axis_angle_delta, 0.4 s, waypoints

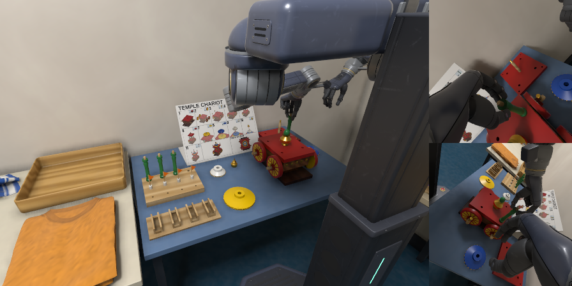R 424 -420 242, 0 0 -100, 0 100 0, 39, tips 15 20 124, 24 74 126, 7 73 125, -10 41 66, -22 39 59. L 465 -222 197, 1 1 -100, -97 25 -1, 19, tips 16 -30 125, 24 -64 126, 6 -64 125, -10 -43 56, -22 -42 51. Base. Camera -343 458 625, 82 -30 -49, -35 -94 -2

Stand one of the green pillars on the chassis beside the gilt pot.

right position: 0.0 0.1 0.0; gripper: 3.9; thumb: 0.0 0.0 0.0; index: 0.0 0.0 0.0; middle: 0.0 0.1 0.0; ring: 0.0 0.0 0.0; little: 0.1 0.0 -0.1
left position: 0.0 0.0 0.0; rotation: -0.26 0.96 -0.13 0.9; gripper: 3.7; thumb: 0.0 0.9 0.0; index: 0.0 -0.8 0.0; middle: 0.0 -0.9 0.0; ring: 0.0 0.3 0.5; little: 0.0 0.1 0.3
base: 0.0 -0.1 0.0
